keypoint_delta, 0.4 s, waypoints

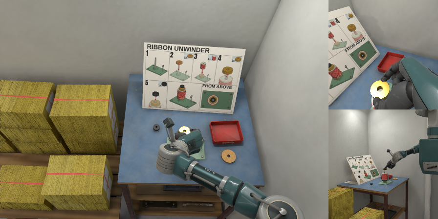R 111 846 471, -15 74 66, 97 0 23, 20, tips 15 22 124, 16 71 125, 6 45 63, -10 41 57, -21 40 52. Base. Camera 1821, 3 83 56, 100 -4 0

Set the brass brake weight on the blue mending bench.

R486501461515500503485500497t501518496i501482496m500500500r500500500l500500500 B500499500
